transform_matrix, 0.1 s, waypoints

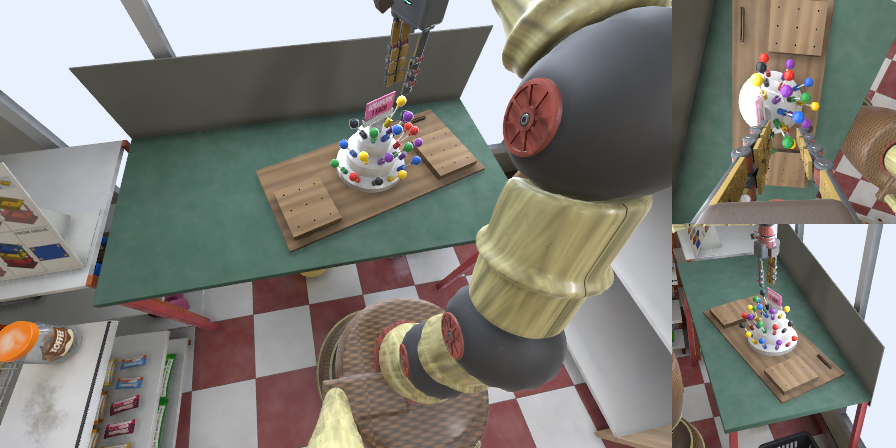R 579 -20 342, 1 0 -100, -90 -44 -1, 34. Camera 40 184 717, 46 -5 -88, -11 -99 0
matrix: 0.444 -0.896 0.011 0.579 -0.896 -0.444 -0.002 -0.020 0.006 -0.009 -1.000 0.342; gripper: 0.034

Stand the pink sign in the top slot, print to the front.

done
